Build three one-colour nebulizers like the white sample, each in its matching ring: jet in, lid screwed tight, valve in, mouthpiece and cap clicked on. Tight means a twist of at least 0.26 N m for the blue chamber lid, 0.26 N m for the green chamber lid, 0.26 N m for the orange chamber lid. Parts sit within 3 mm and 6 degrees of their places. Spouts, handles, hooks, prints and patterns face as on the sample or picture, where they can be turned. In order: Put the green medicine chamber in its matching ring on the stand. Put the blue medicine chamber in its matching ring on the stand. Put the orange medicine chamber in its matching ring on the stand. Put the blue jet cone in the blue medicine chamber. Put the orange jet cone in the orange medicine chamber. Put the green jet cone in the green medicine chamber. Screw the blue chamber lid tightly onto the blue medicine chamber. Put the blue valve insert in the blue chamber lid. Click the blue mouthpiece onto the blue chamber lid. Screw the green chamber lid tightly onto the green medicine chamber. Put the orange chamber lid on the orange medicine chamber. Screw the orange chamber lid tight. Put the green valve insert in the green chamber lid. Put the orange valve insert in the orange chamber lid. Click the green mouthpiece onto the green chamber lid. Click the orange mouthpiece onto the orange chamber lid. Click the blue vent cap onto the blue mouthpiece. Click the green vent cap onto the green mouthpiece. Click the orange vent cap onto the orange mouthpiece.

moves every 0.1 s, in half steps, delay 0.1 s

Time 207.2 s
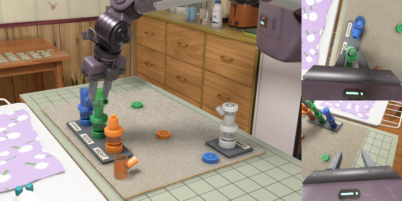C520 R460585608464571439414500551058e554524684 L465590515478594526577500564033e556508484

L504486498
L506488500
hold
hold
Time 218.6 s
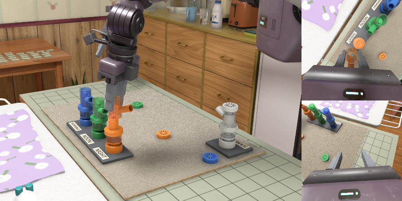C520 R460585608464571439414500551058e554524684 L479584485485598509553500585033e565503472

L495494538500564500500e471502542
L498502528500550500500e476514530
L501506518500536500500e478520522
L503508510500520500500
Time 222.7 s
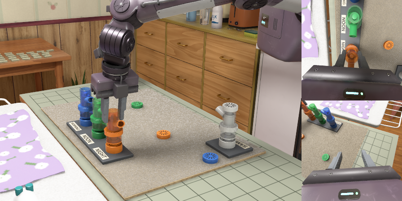C520 R461585608463570439414500551058e553524683 L477598494491598516588500547033e557511480

L504520496
L504510498
L504502498500500500514
L506500498
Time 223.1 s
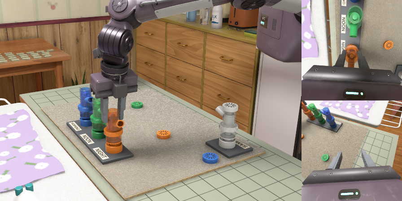C520 R460585608464571439414500551058e554524683 L477598494493598516588499547033e557511480

hold
L506500500
hold
hold
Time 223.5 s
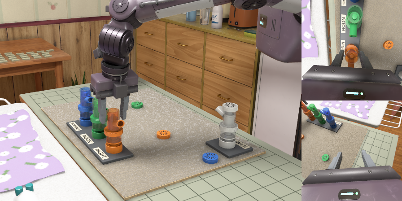C520 R460585608464571439414500551058e554524684 L477598494492598516588500547047e558510479

hold
L504492498
L504482498
L504466500
L506454500500500500510
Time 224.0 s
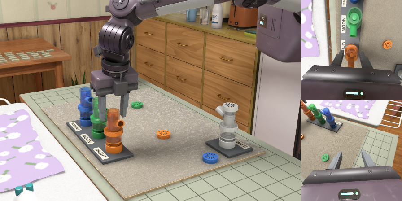C520 R460585608464571439414500551058e554524684 L477595494492598516588500547047e558509479

L518450497500506502500
L536458495502512502500
L563482489506518502500
L583508486508526503500
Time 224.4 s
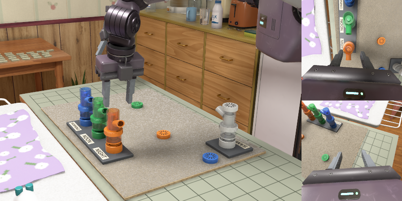C520 R460585608464570439414500551058e554524684 L482586494492598517591501542057e562503476

L597528483510532501500
L603538485510534501500e563526434
L603546485510534501500e562534440
L601548485510534501500
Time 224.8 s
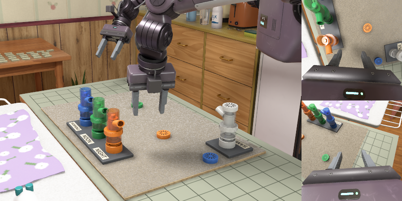C520 R460585608464571439414500551058e554524684 L503592490495597525598500519057e577505460

L601548485510534501500
L601546487510534501500
L601546487508534499500e552536470
L597546485508532499500
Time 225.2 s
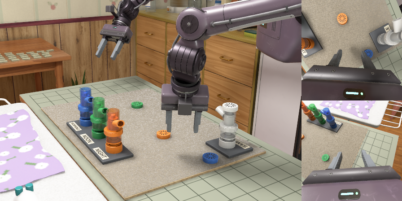C520 R460585608464571439414500551058e554524684 L525603487502594533600501493057e593512449

L579544488508526499500
L559538492506520498500
L534524496502512498500
L514514499
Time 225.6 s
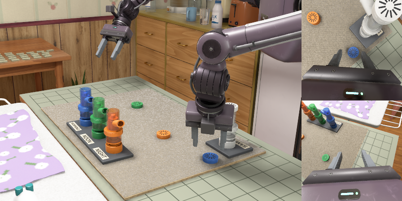C520 R460585608464571439414500551058e554524684 L541612485509593537597501475057e602519445

L504506500
hold
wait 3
L500498502
hold
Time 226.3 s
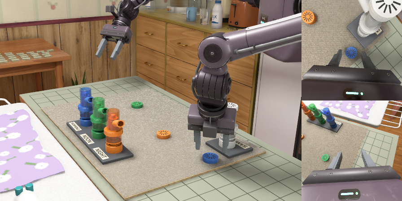C520 R460585608464571439414500551058e554524684 L542614484510593536597500474057e603519444

hold
hold
L502506500
L502514500
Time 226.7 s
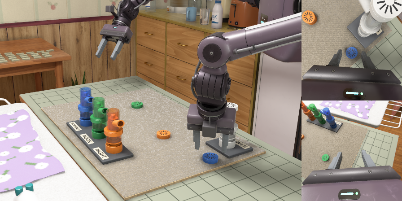C520 R460585608464571439414500551058e554524684 L541614485510593536597500474057e602519445

L504522500e488512503
L504526502e488516503
L502524502e486514505
L502514500500500500500e488504503
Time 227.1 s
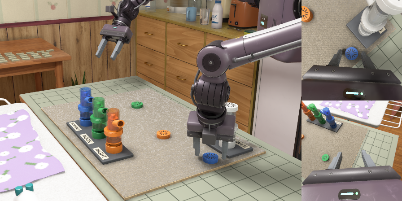C520 R460585608464571439414500551058e554524684 L541619485510593536597500474057e601521445

L502506500e490498501
Le492500501
hold
L502498500500500500477
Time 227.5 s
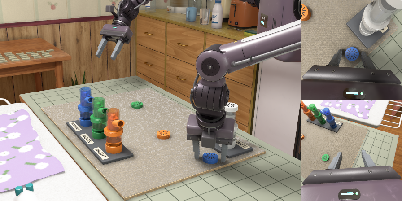C520 R460585608464571439414500551058e554524684 L541620485510593536597500474057e600522445

L502498500
hold
hold
hold
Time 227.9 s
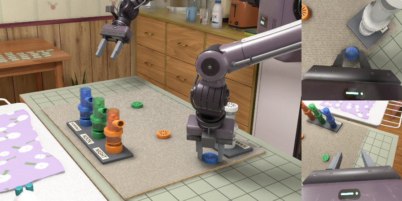C520 R460585608464571439414500551058e554524684 L541620485510593536597500474040e600522445

hold
hold
L502498500500500500490
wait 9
L502492500
L502482502
L498466504500498500500
L489456509500494500500
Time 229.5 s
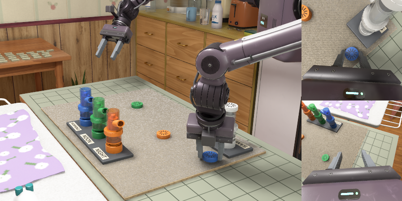C520 R460585608464571439414500551058e554524684 L541619485510593536597500474040e601522445

L468456524500482500500
L443458538500472500500
L424460547500464500500
L412462554500458500500
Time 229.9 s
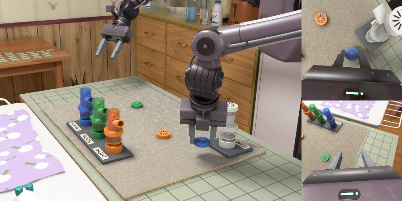C520 R460585608463571439414500551058e554524684 L534609489506593537599500487040e599520445

L410464556500456502500
L410464556500456502500
L410464556500454502500e437484536
L410464556500454502500
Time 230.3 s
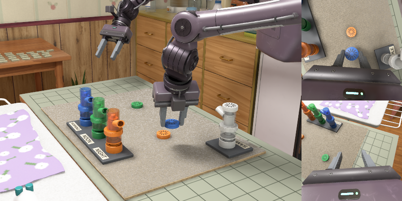C520 R460585608464571439414500551058e554524684 L514602501493593537598499519040e587518450

L410462554500456500500
L412462552500456500500
L412464552500456502500
L412466552500454502500
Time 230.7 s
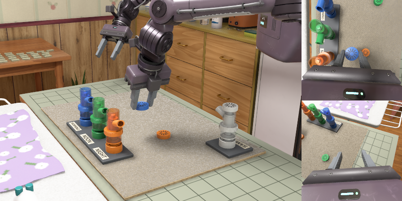C520 R460585608464571439414500552058e554524684 L493594513482593532586499551040e574515460

L412466552500454502500
L412466552500456502500
L412470552500456502500
L416476550500456500500
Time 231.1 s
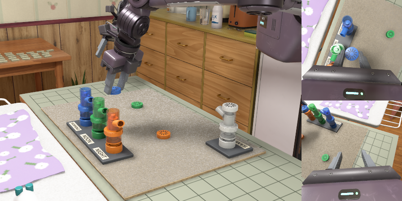C520 R460585608464571439414500551058e554524684 L473587525471593524564500577040e560513475

L431488541500464500500
L448498530500472502500
L471504514500484502500
L492506501500494502500
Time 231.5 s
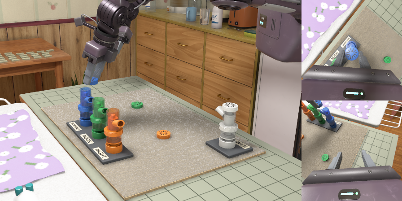C520 R460585608464571439414500552058e554524684 L457584535466593515541500591040e550513495

hold
hold
hold
hold
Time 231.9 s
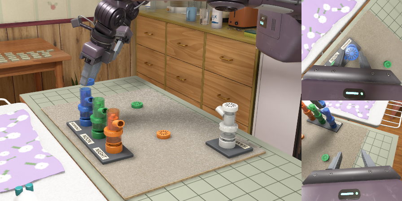C520 R460585608464571439414500551058e554524684 L455585535465593514538500593040e549514497

hold
hold
hold
L506500494
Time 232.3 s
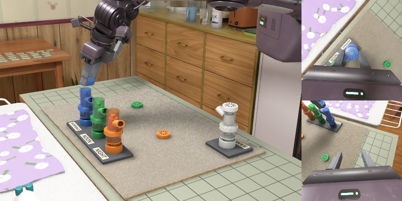C520 R460585608464571439414500551058e554524684 L455585535465593514538500592040e549514497

hold
hold
hold
L500504502498494496500
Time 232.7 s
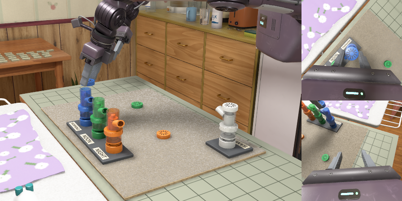C520 R460585608464571439414500551058e554524684 L455585535465593514538500592040e549514497

L494508504495490492500
L492512505493492489500
L496510506495492492500
L500508502496494496500
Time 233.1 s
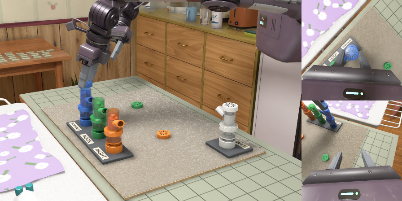C520 R460585608464571439414500551058e554524684 L453588536471595509533501594040e547516508

L506508496
L510508495
L511508493502500502500
L508508497505500508500
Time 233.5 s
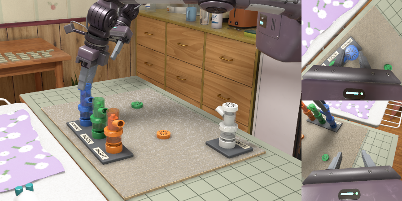C520 R460585608464571439414500551058e554524684 L453589536471596508531502595040e546518514

L506508498507500515500
L506508496505500510500
hold
L504508498500500500500
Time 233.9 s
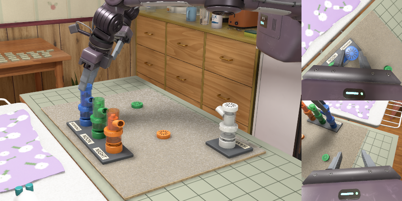C520 R461584608463571439414500551058e554524684 L453589536464593512531500595040e548517501

hold
hold
L504502496
L504498496
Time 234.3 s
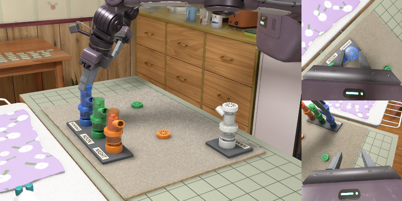C520 R460585608464570439414500551058e554524684 L453589536464593512531500595040e548518501

L504494498
L504490498
L506490498
hold
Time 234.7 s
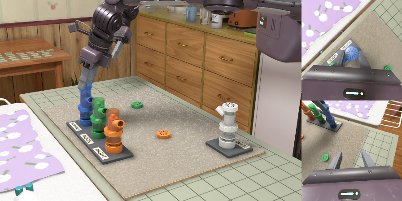C520 R460585608464571439414500551058e554524684 L453588536464593511531500595040e548517501

hold
hold
L502500498498500496500
L502502498499498492500
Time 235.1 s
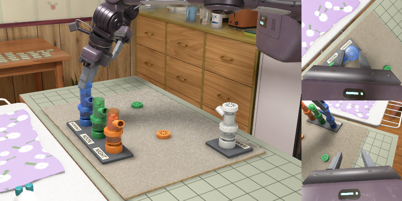C520 R460585608464571439414500551058e554524684 L453588536465593511531500595040e548517501

L504504500497498490500
L506502498497498490500
L506498500498500494500
L508498499500500498500
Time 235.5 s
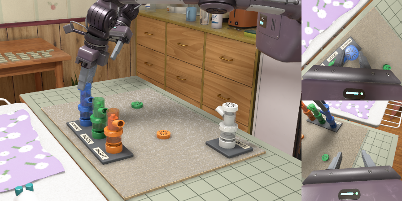C520 R460585608464571439414500551058e554524684 L452589536472595509530499595040e546518513

L510504495
L512508495500500502500
L510510497501500510500
L506506496505500516500
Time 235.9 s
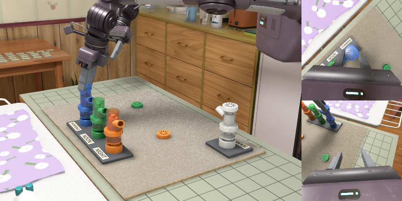C520 R460585608464571439414500551058e554524684 L453590536471595509530500595040e546518513

L506506498505500512500
hold
hold
hold
